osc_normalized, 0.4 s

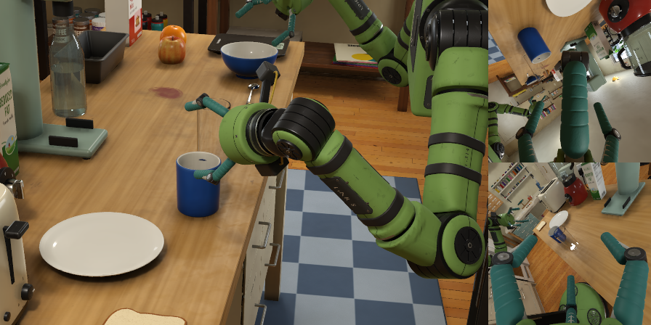R 430 -220 255, 50 80 -34, 84 -54 -2, 102. L 429 315 219, 65 -65 -40, 73 68 8, 102. Camera 224 1409 706, 12 -90 -43, -99 -15 3

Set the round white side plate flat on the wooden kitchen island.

[0.000, 0.000, 0.000, 0.000, 0.000, 0.000, -1.00, 0.048, 0.002, -0.365, 0.694, -0.179, -0.036, -0.22]
